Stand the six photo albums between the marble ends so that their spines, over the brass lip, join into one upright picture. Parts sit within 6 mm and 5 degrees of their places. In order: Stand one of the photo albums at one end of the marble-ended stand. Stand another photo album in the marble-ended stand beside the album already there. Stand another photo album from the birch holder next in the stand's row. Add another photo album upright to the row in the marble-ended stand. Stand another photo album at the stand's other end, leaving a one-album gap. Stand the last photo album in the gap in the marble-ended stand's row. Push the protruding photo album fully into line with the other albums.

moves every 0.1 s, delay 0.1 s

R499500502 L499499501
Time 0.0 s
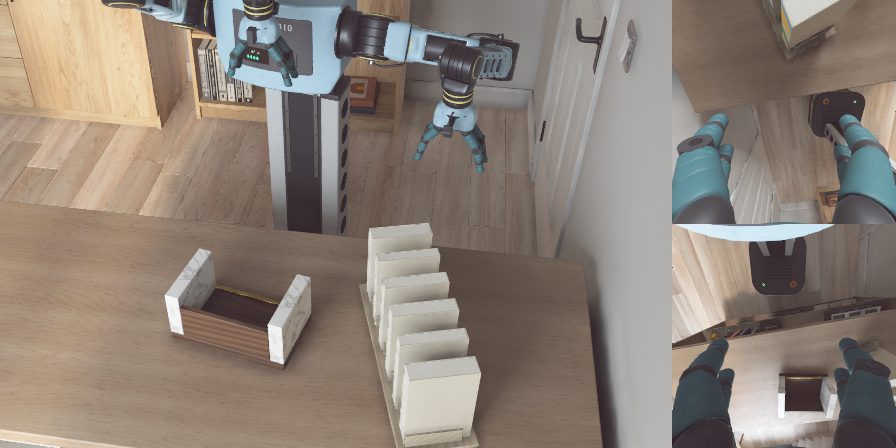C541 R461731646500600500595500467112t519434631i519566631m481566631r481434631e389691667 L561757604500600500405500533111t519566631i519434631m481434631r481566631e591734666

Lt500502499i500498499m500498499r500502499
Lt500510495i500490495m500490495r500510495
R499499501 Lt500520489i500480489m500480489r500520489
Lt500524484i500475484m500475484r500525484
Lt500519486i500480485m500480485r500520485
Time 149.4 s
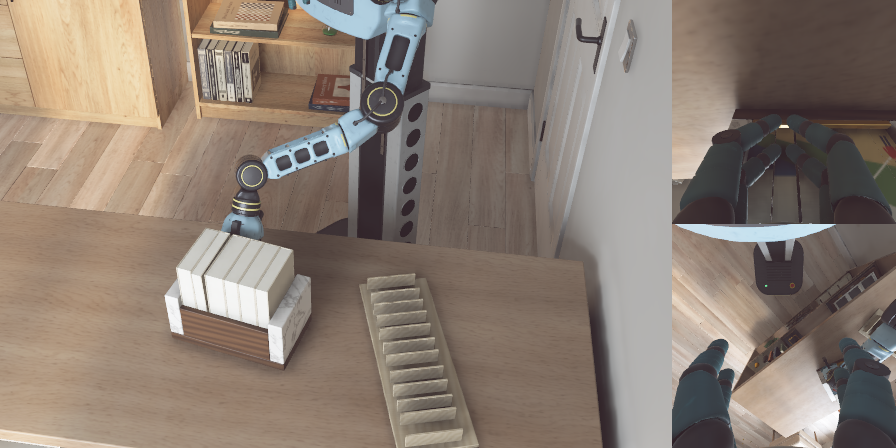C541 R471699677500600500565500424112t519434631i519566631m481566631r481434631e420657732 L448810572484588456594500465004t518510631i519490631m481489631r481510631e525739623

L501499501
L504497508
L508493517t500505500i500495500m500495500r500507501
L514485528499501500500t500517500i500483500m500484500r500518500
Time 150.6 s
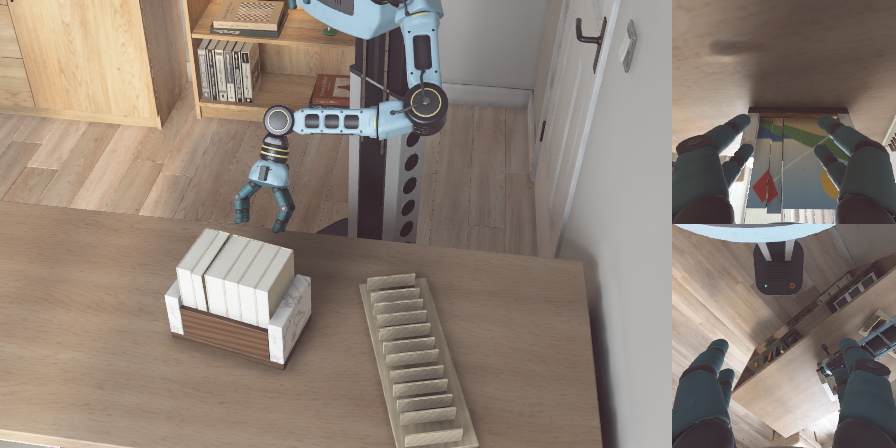C541 R471699677500600500565500424112t519434631i519566631m481566631r481434631e420657732 L462790594479583448593501464069t518543631i519457631m481457631r481543631e549738620

hold
L501498502500500500500
hold
hold
hold
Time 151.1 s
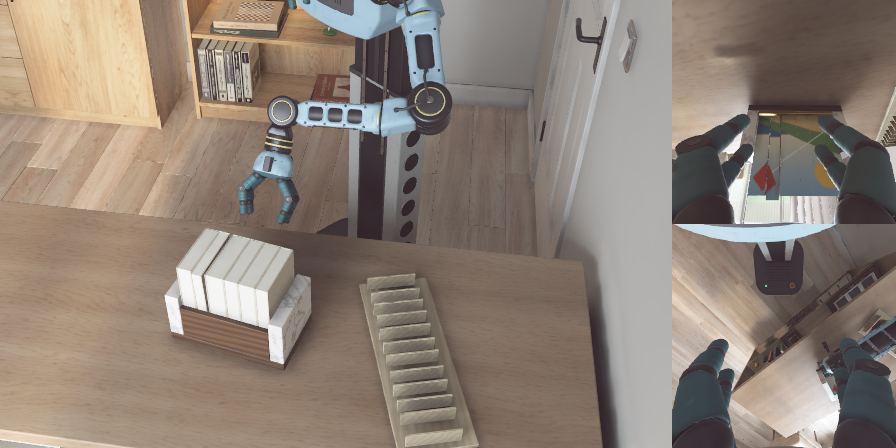C541 R471699677500600500565500424112t519434631i519566631m481566631r481434631e420657732 L463788596480582447594500465069t518543631i519457631m481457631r481543631e550737619

L500495501500503500500t500511500i500489500m500489500r500511500
L500492500500507500500t500522500i500477500m500477500r500523500
L500486499500512501500t500532493i500468493m500468493r500532493
L500482498500516501500i500475493r500525493
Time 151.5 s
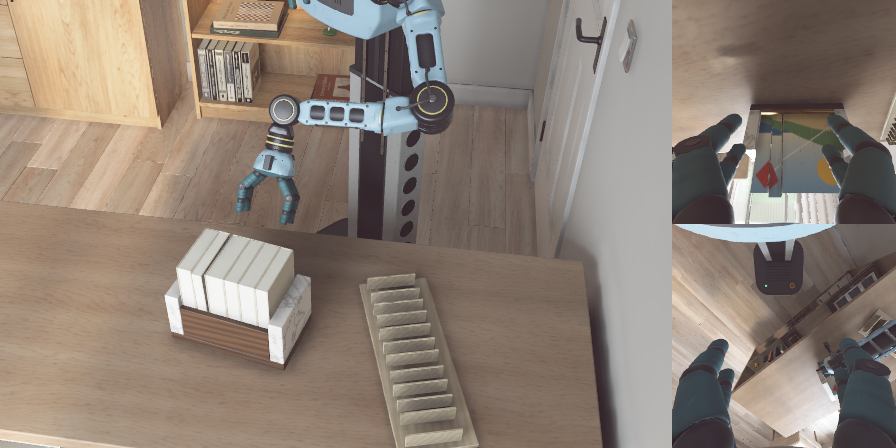C541 R471699677500600500565500424112t519434631i519566631m481566631r481434631e420657732 L463787595477582448592500460099t518559632i519443632m481443632r481557632e551736619

L500477497500520501500
L499475497500522501500
L499475496500523501500m500497499e519474491
L498476495500523502500
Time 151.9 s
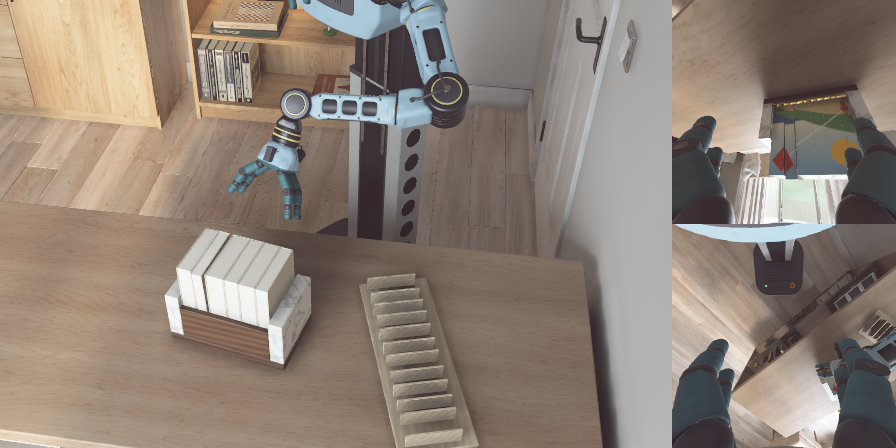C541 R471699677500600500565500424112t519434631i519566631m481566631r481434631e420657732 L462778594463582456577501437111t518577625i519424625m481424624r481576625e559728616

L498477493500523502500
L497478491500523501500
L496480489501524501500
L496482488501524502500
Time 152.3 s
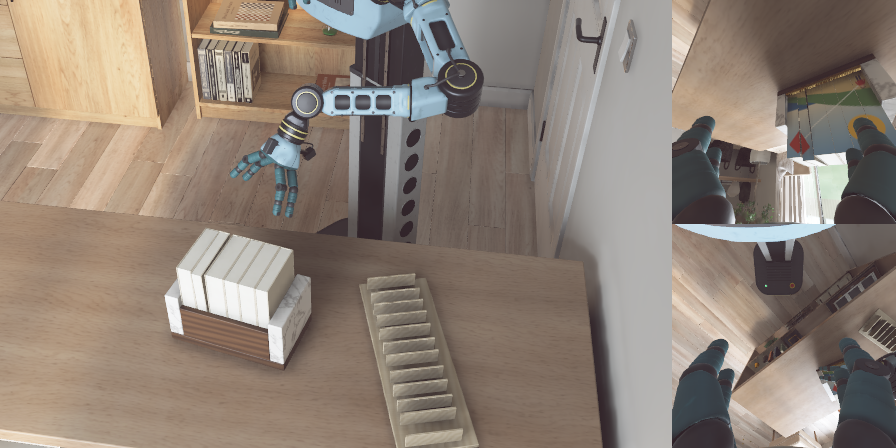C541 R471699677500600500565500424112t519434631i519566631m481566631r481434631e420657732 L461772591453581467560502420111t518577625i519423625m481423624r481577625e563722614

L495483487500523502500
L494485486500523502500
L493487484500523501500
L493489482500524501500
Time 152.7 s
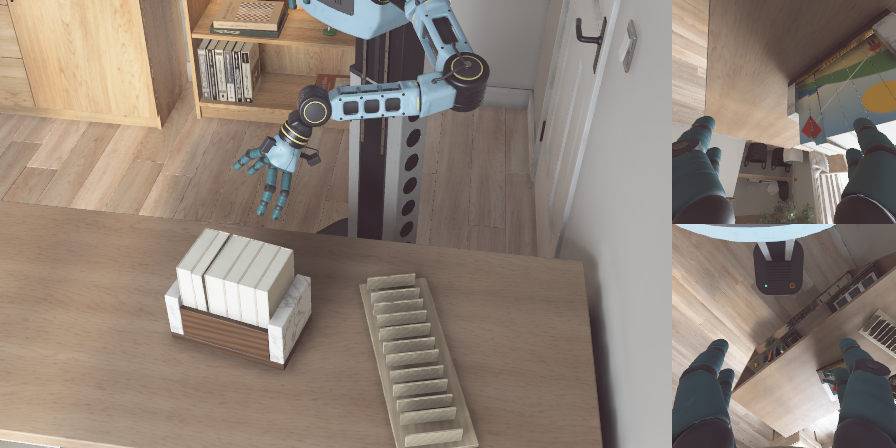C541 R471699677500600500565500424112t519434631i519566631m481566631r481434631e420657732 L459766586443581484531504405111t518577624i519423625m481423625r481577625e564717613

L492491481500524501500
L492493479500524502500
L491495478500523502500
L490495478500523502500
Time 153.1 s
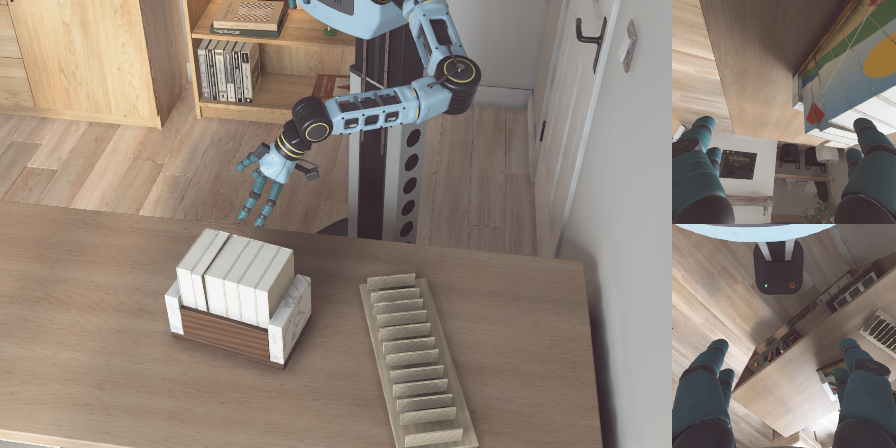C541 R471699677500600500565500424112t519434631i519566631m481566631r481434631e420657732 L456764579440580502503505400111t518577624i519423625m481423625r481577625e558719611

L490496478500523501500
L490497479499521501500
L491498483499518501500
L493498488499514501500
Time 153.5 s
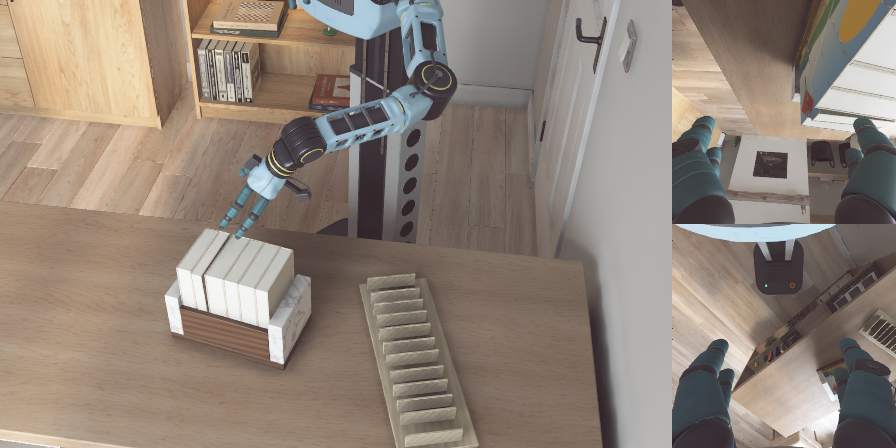C541 R471699676500600500565500424112t519434631i519566631m481566631r481434631e420657732 L452763571441579518477505403111t518577625i519423625m481423625r481577625e544720610

L496498494499509500500
hold
L500499500499501500500
hold
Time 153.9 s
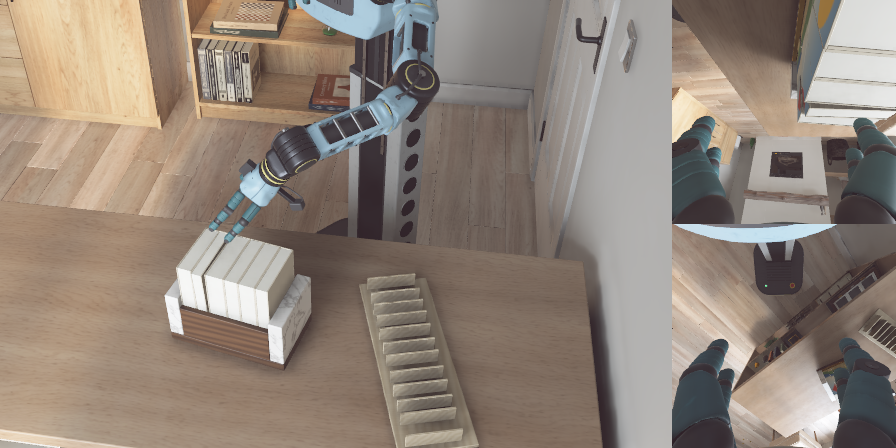C541 R471699677500600500565500424112t519434631i519566631m481566631r481434631e420657732 L451763569443579523469505405111t518577625i519423625m481423625r481577625e539720610

hold
L500499502500500500500
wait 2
B503502499
B513507496
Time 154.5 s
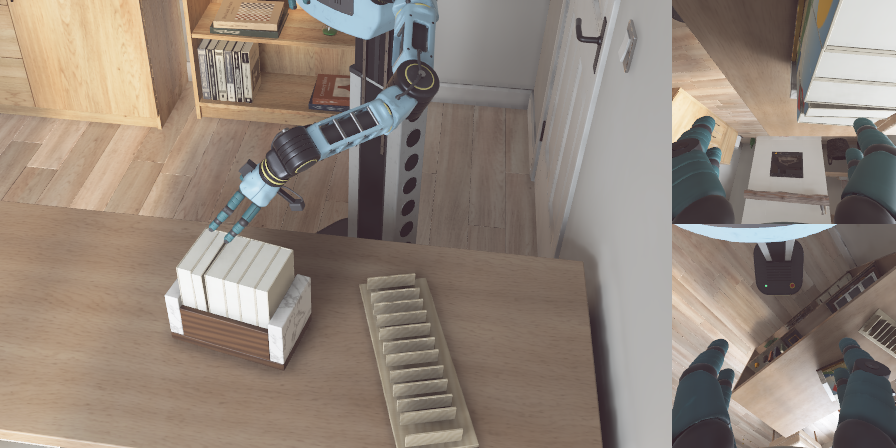C541 R471699677500600500565500424112t519434631i519566631m481566631r481434631e420657732 L451763569443579523469505405111t518577625i519423625m481423625r481577625e538720609

L500500500 B525513492
B534517490
B538519489
B536519489
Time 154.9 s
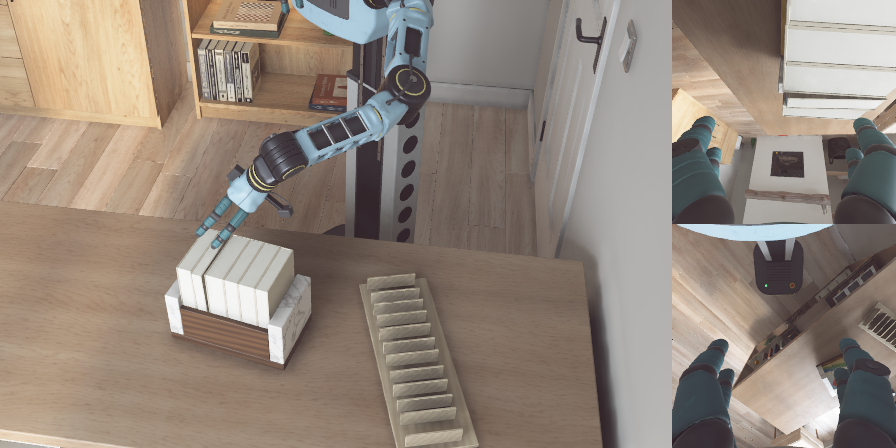C541 R466699669500600500563500423112t519434631i519566631m481566631r481434631e416657724 L444762561443579523467504406111t518577625i519423625m481423625r481577625e531720600

B528515491
B516508495
hold
hold
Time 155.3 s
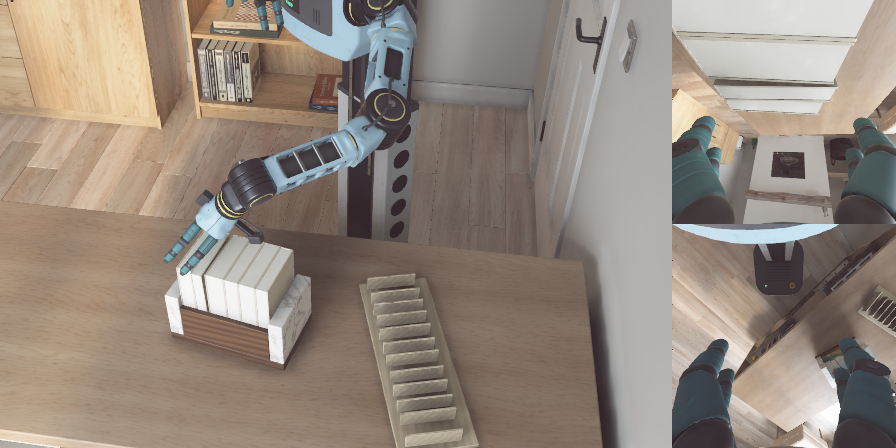C541 R458699654500600501561500421112t519434631i519566631m481566631r481434631e411657714 L433764548444579526465505407111t518577625i519423625m481423625r481577625e524720586

hold
hold
hold
hold
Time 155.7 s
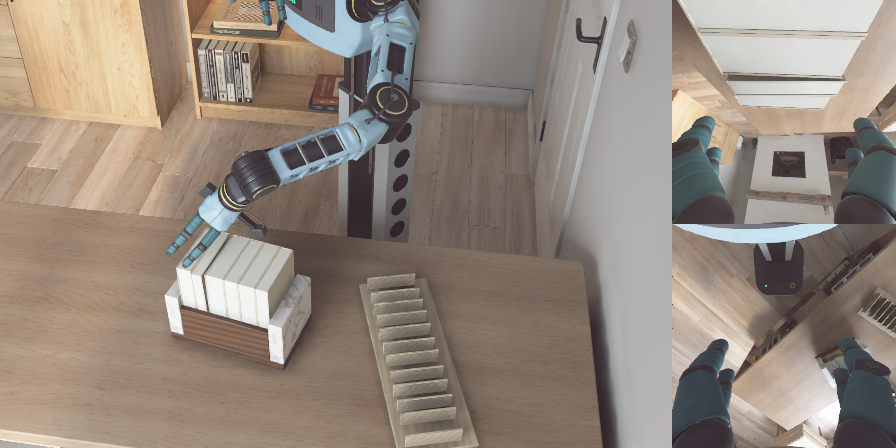C541 R459699657500600500561500421112t519434631i519566631m481566631r481434631e411657714 L434762550444579525465505407111t518577625i519423625m481423625r481577625e523720587

hold
hold
L505506505
L508515505
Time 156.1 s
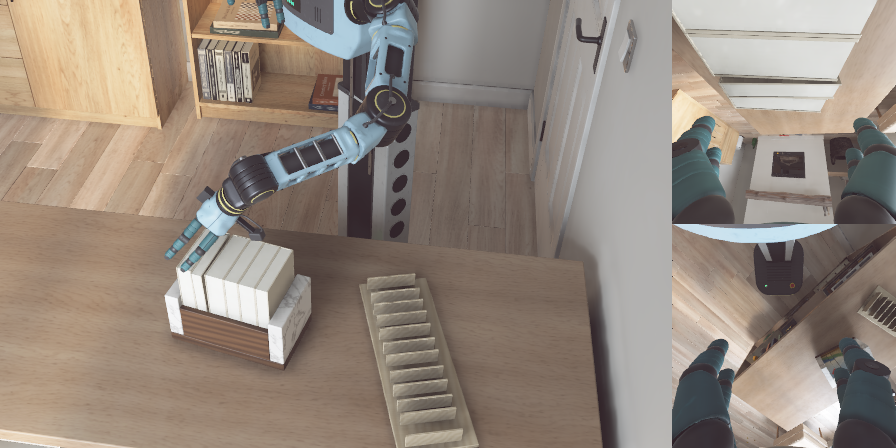C541 R459699656500600500561500421112t519434631i519566631m481566631r481434631e411657714 L434763550444579525465505407111t518577625i519423625m481423625r481577625e523720587

L507523503
L504524502
R500500501 L502520502
L501513503
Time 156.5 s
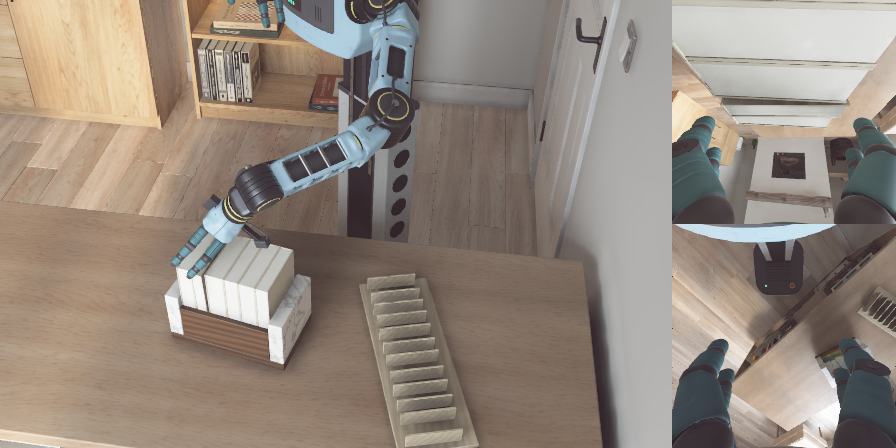C541 R459699656500600500561500421112t519434631i519566631m481566631r481434631e411657714 L436769550444579525465505407111t518577625i519423625m481423625r481577625e525722587

L501507502
L500502502
hold
hold
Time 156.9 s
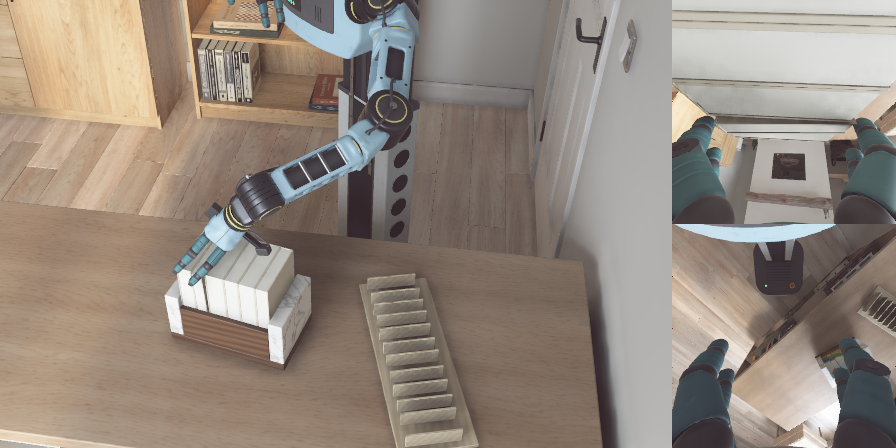C541 R459699656500600500561500421112t519434631i519566631m481566631r481434631e411657714 L436773550444579525465505407111t518577625i519423625m481423625r481577625e524723588

Lt500488506i500512506m500513506r500487506
hold
Lt500489505i500512505
Lt500503499i500498499m500508503r500492503
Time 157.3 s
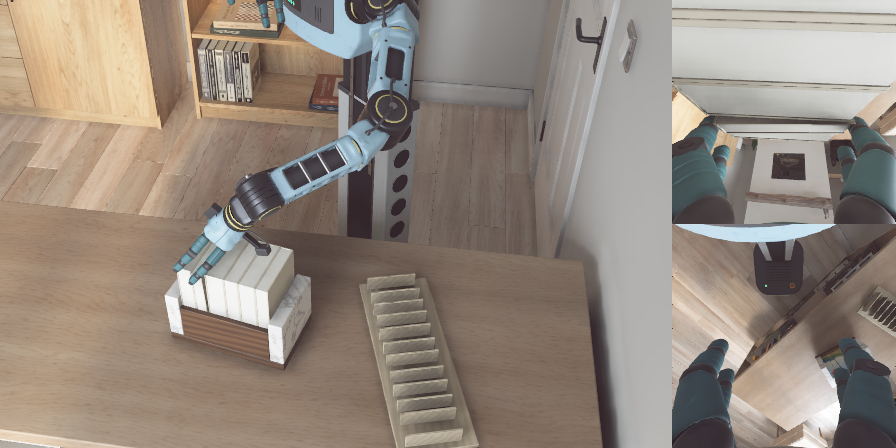C541 R459699656500600500561500421112t519434631i519566631m481566631r481434631e411657714 L436773550444579525465505407111t518571628i519429628m481434630r481566630e524723588

Lm500515501r500485501
Lm500514501
Lm500512500r500488500
Lm500511500r500489500
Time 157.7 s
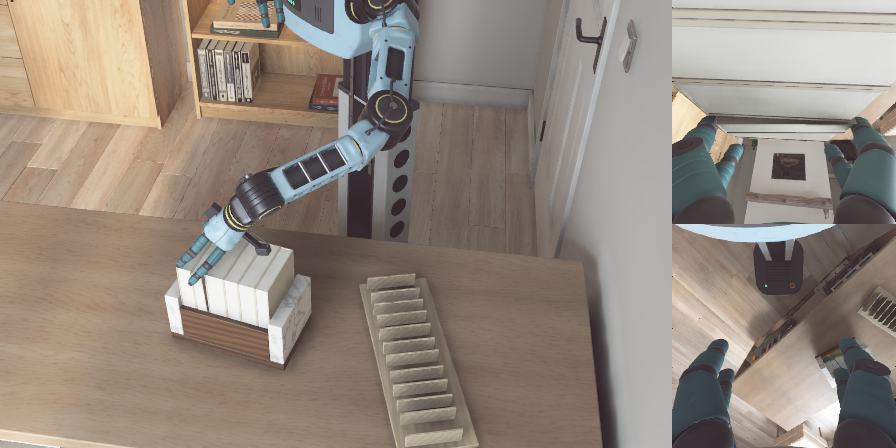C541 R459699656500600500561500421112t519434631i519566631m481566631r481434631e411657714 L436773550444579525465505407111t518575627i519427627m481448631r481552631e524723588

Lm500512500r500488500
Lm500512500r500488500
Lm500511500r500489500
Lt500492503i500507503m500506500r500494500
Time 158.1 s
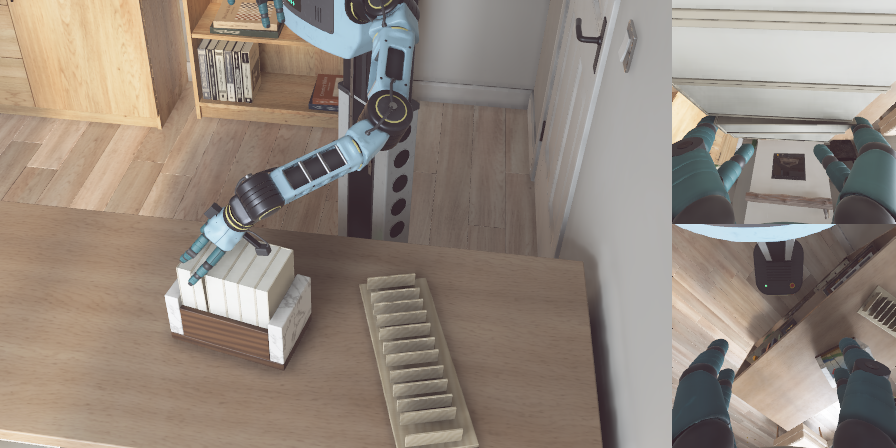C541 R459699656500600500561500421112t519434631i519566631m481566631r481434631e411657714 L436773550444579525465505407111t518575627i519427627m481461631r481539631e524723588

Lt500480507i500525508m500520497r500480497
Lt500470508i500542508m500533491r500467491
Lt500468508i500546507m500534489r500466489
Lt500465508i500550507m500525490r500475490
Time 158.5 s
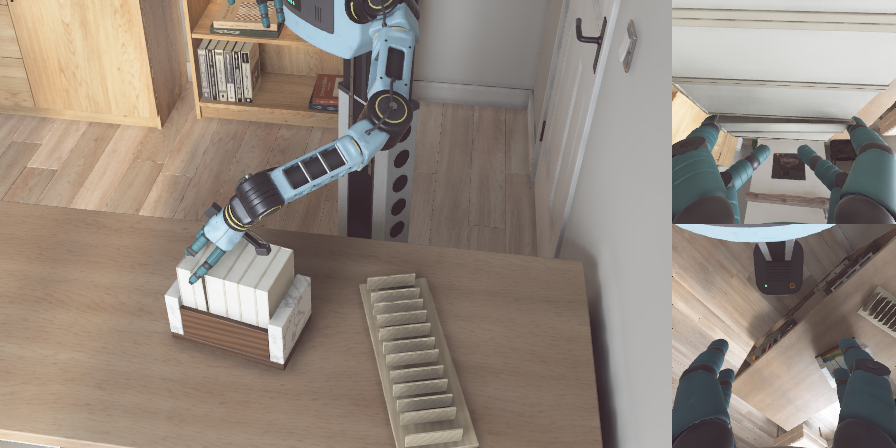C541 R459699656500600500561500421112t519434631i519566631m481566631r481434631e411657714 L436773550444579525465505407111t518570628i519430629m481489626r481511626e524723588

Lm500511496r500489496
Li500549506m500504499r500496499
Lt501467507
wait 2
L501499503499500500500
L501497504
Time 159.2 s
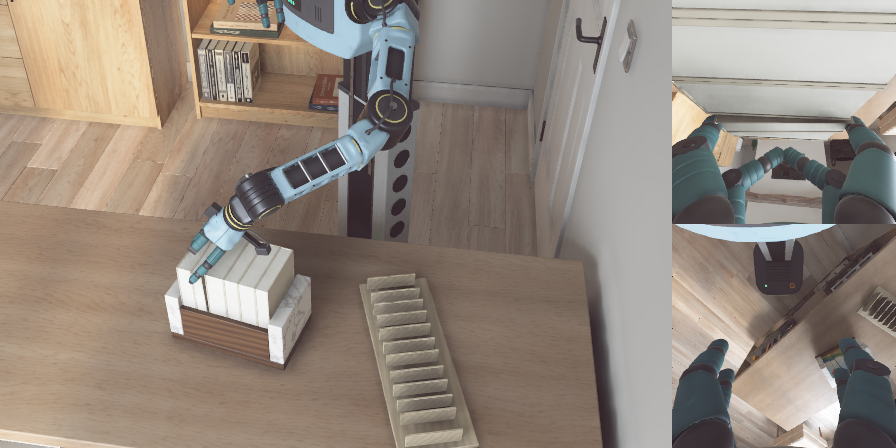C541 R459699656500600500561500421112t519434631i519566631m481566631r481434631e411657714 L436773550444579525465504407111t519569629i519430629m481494624r481506624e524723588

L502495505498500501500
L502493506498500501500
L502492506497500502500
L501493505497500502500i500551506m500505498
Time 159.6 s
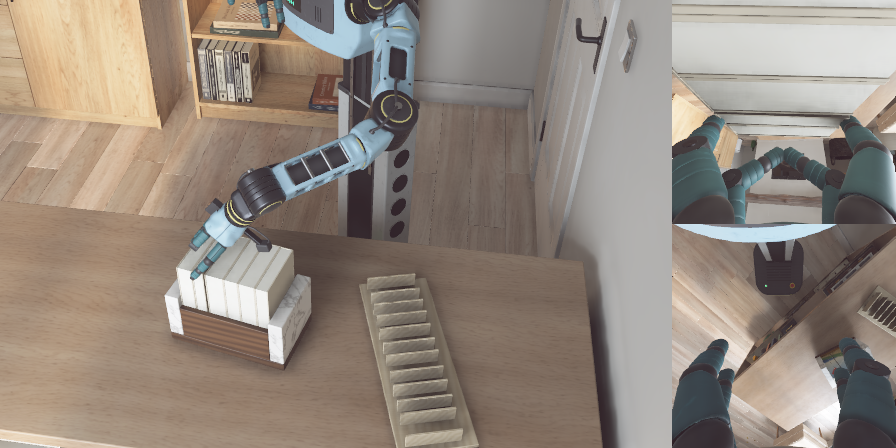C541 R459699656500600500561500421112t519434631i519566631m481566631r481434631e411657714 L437770551443579523465502406105t519558633i519436631m481494624r481506624e528723587

L501499504496500502500t499468499i500552498m500512494r500488494
L500500502496500501500t499467499
L500501501
L500503501t500471500
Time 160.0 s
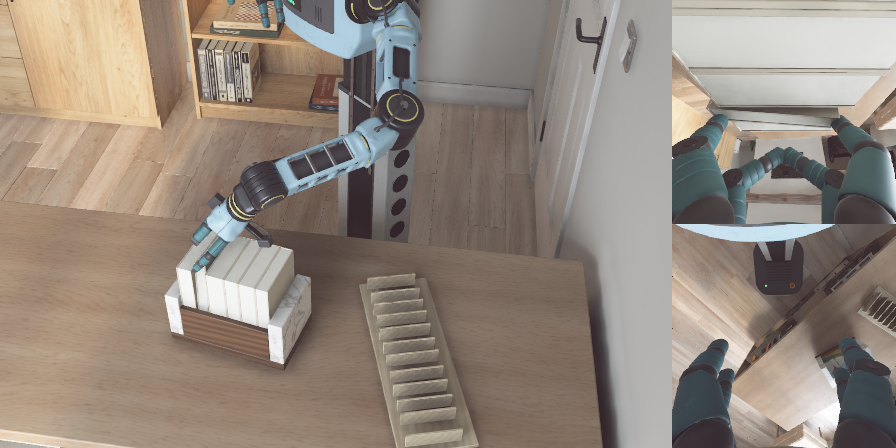C541 R459699656500600500561500421112t519434631i519566631m481566631r481434631e411657714 L437770552442579521465499406105t519555632i519433629m481494624r481505624e530723587

L500505501
L500507501
L500509500499501501500
L500510499
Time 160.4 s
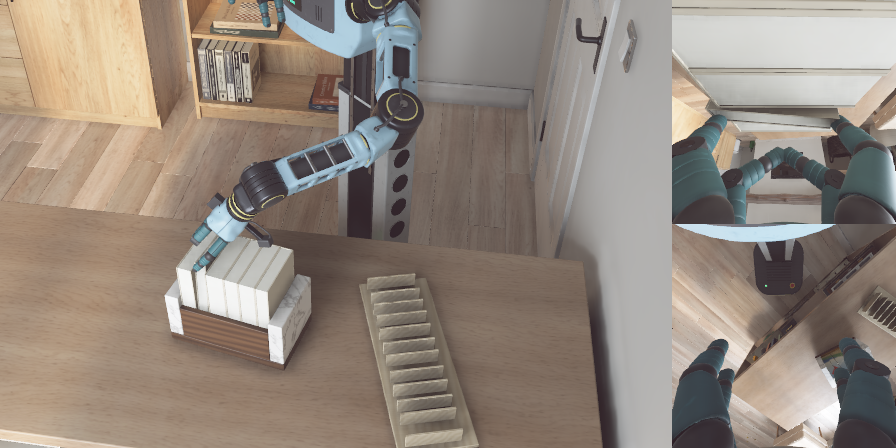C541 R459699657500600500561500421112t519434631i519566631m481566631r481434631e411657714 L437770552442579521465499406105t519555632i519433629m481494624r481505624e529723588

L500511499
L500512500498501500500t500470500
hold
hold
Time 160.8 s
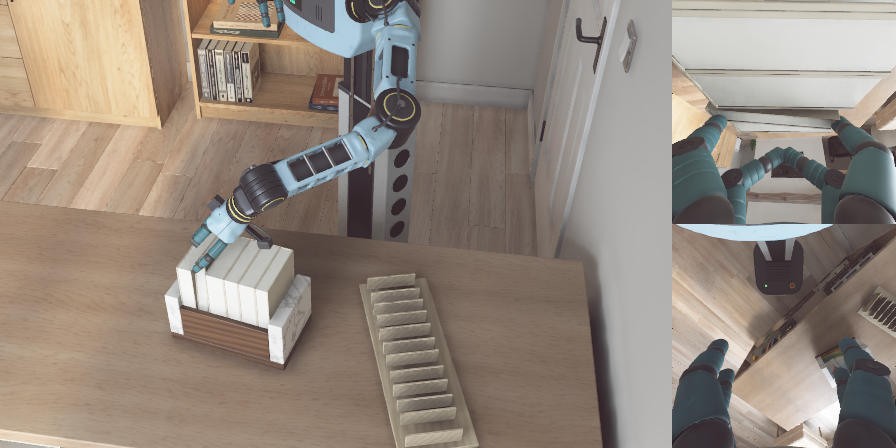C541 R459699657500600500561500421112t519434631i519566631m481566631r481434631e411657714 L437771552442578522465501406105t518555631i519433629m481494624r481505624e527723588

L500511501
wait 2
L500508500t500485501i500528505m500506497r500494497
L500506500t500501500i500501500m500499500r500499500
L499504499498501501500t500502500i500498500m500498500r500502500
L499502498499501501500t500504500i500496500m500496500r500504500
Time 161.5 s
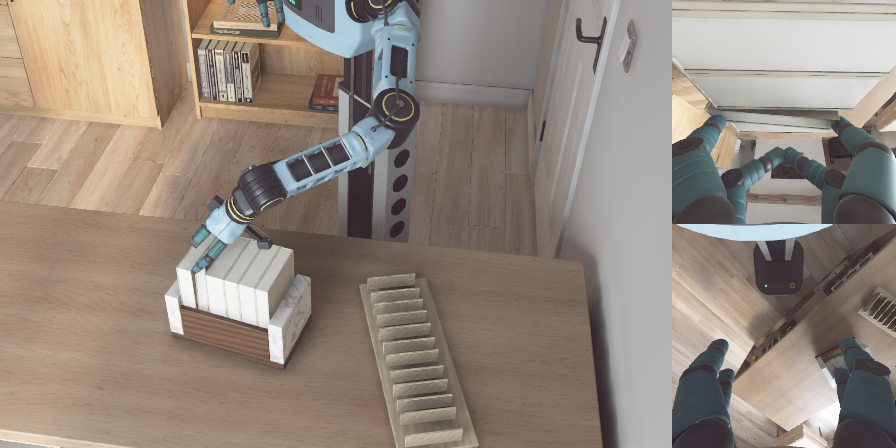C541 R459699656500600500561500421112t519434631i519566631m481566631r481434631e411657714 L436771551443579522465501406108t518556631i519432628m481493625r481506625e527723588

L499500497t500510500i500493498m500483504r500518504
L499499497500500500500t500521492i500483489m500455507r500545507
L499498498t501528486i500473479m500439501r500561501
L499497498500500500500t501519489i500475479m500451497
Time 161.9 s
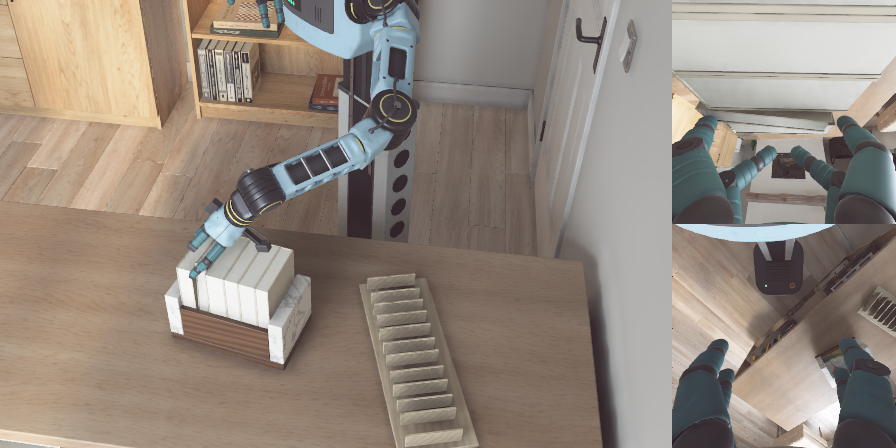C541 R459699656500600500561500421112t519434631i519566631m481566631r481434631e411657714 L436771550443579523465502406111t518571628i519419622m481467632r481532632e525723588

L499496499500500500500t501506496i500491493m500467492r500534492
L499496499t500495503i500505504m500484494
L499496500t500492505i500511509
L500495500500500500500i500513509
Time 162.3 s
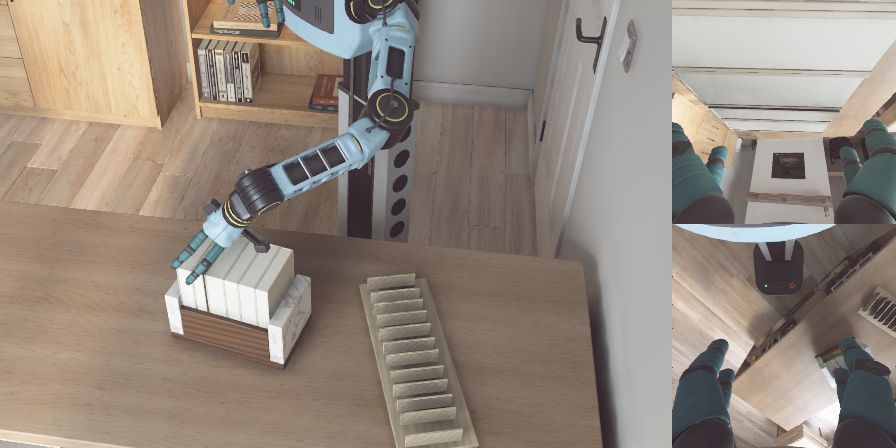C541 R459699656500600500561500421112t519434631i519566631m481566631r481434631e411657714 L436770549443579524465503407111t519581622i519406613m481426626r481574626e524722587

L500490501i500512508r500502499
L501485502i500511507
L503476504
L507469507m500499500
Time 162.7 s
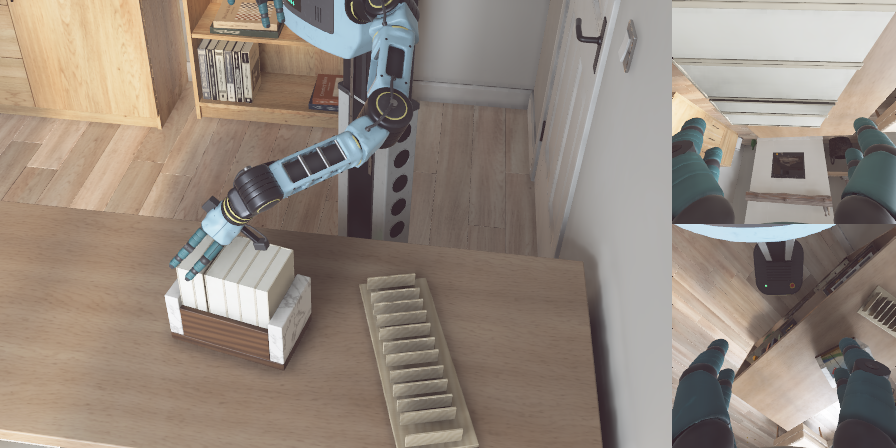C541 R459699656500600500561500421112t519434631i519566631m481566631r481434631e411657714 L435768549443579524465503407111t519577624i519418622m481424625r481577625e524721587

L520470515499500498500
L534476524498500495500
L546484532498500493500
L551489536498500493500
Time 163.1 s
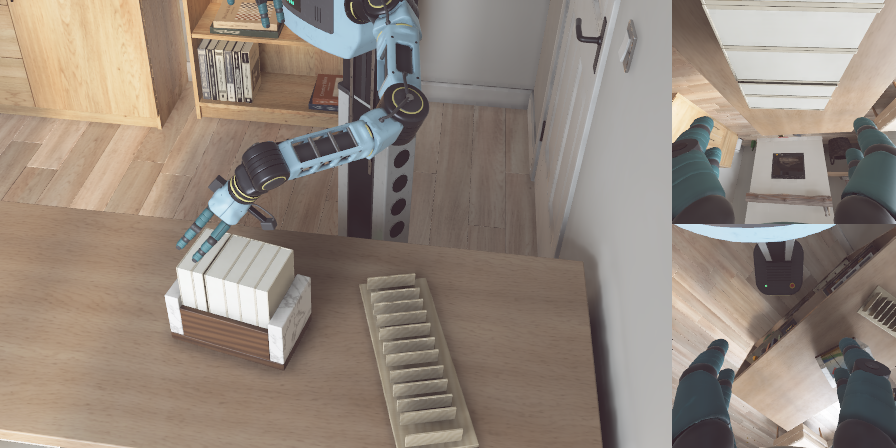C541 R459699656500600500561500421112t519434631i519566631m481566631r481434631e411657714 L443758554446581521465502406111t519577624i519422624m481423625r481577624e539717586

L551493536499501493500
L549495535499501493500
L543496531499501493500
L536497526500501494500
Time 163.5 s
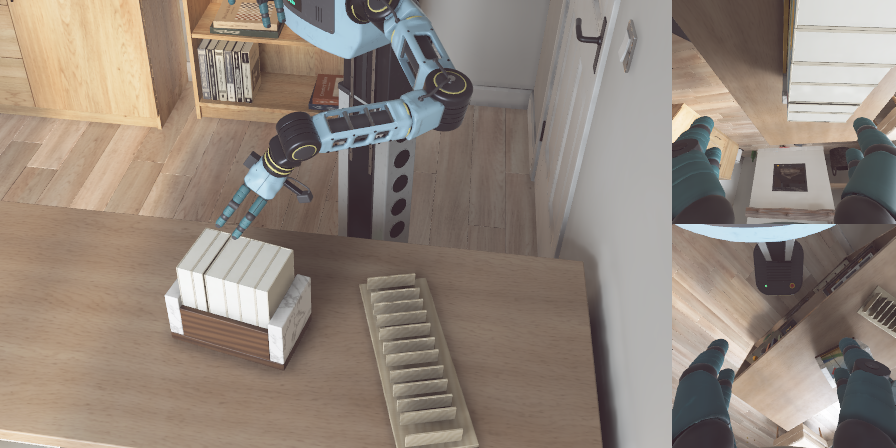C541 R459699656500600500561500421112t519434631i519566631m481566631r481434631e411657714 L460755565452586519466501406111t519577624i519422624m481423625r481577624e558707589

L526498519500501496500
L518498513500501497500
L510499508
hold
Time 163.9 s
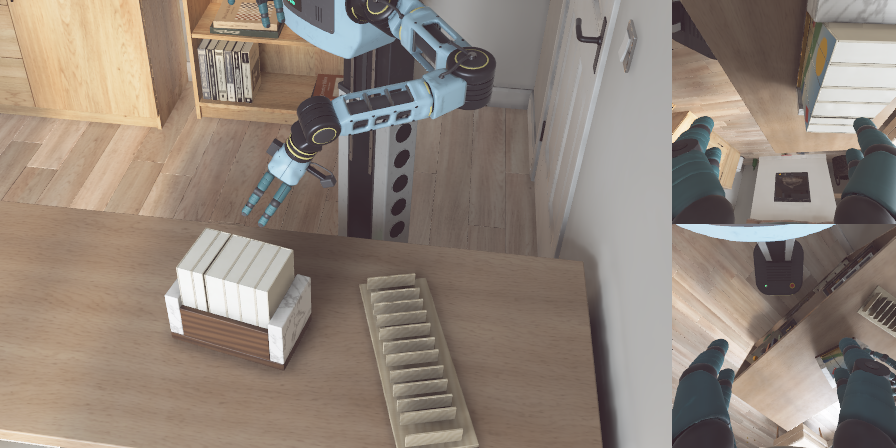C541 R459699656500600500561500421112t519434631i519566631m481566631r481434631e411657714 L469755571456588518466502406111t519577624i519422624m481423625r481577624e564701591

hold
hold
hold
hold
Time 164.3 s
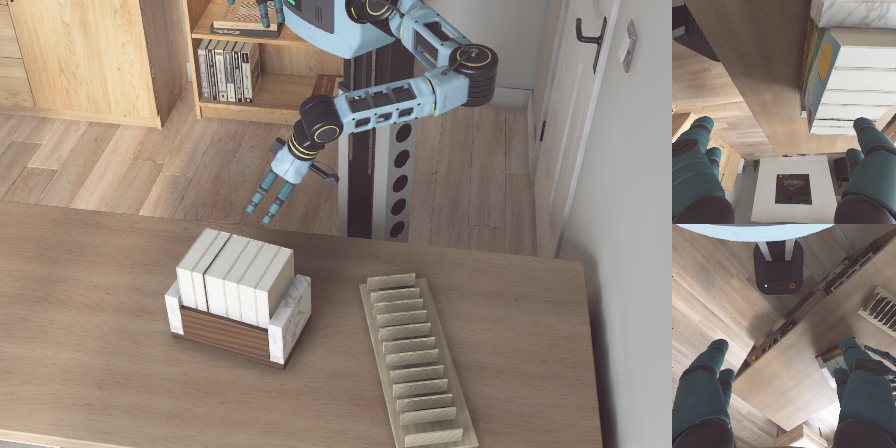C541 R459699656500600500561500421112t519434631i519566631m481566631r481434631e411657714 L470755572457588518465502406111t519577624i519422624m481423625r481577624e564701591

hold
hold
hold
hold
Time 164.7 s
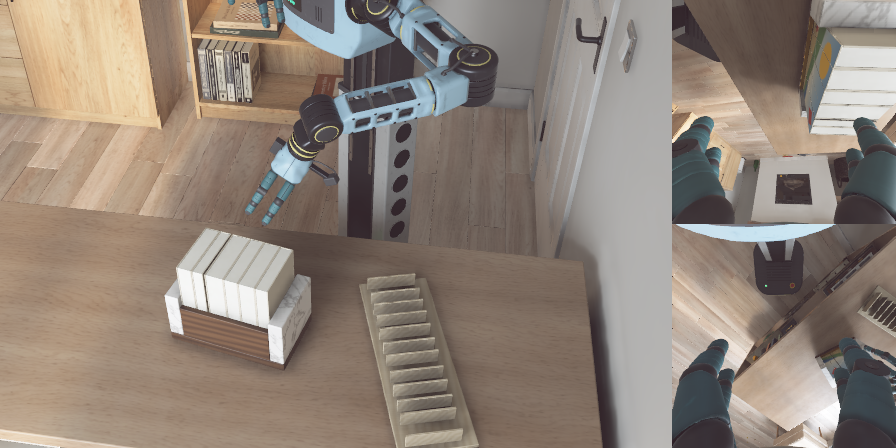C541 R459699656500600500561500421112t519434631i519566631m481566631r481434631e411657714 L470755572457588518465502406111t519577624i519422624m481423625r481577624e564701591

hold
hold
hold
hold
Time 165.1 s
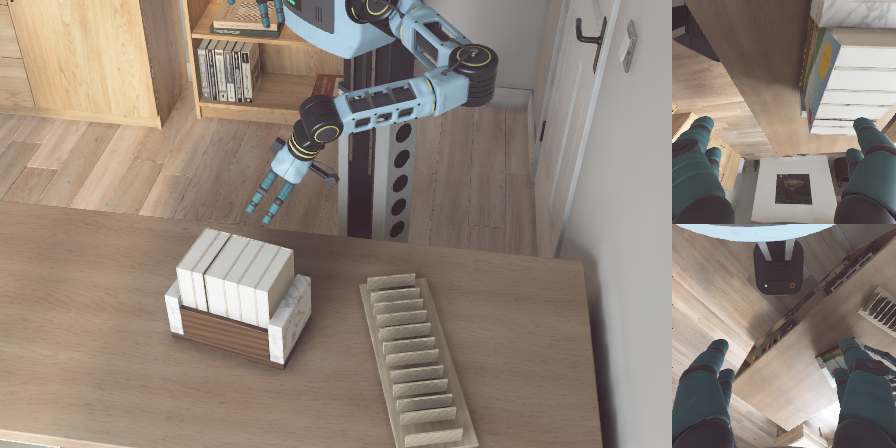C541 R459699656500600500561500421112t519434631i519566631m481566631r481434631e411657714 L470755572457588518465502406111t519577624i519422624m481423625r481577624e564701591

done
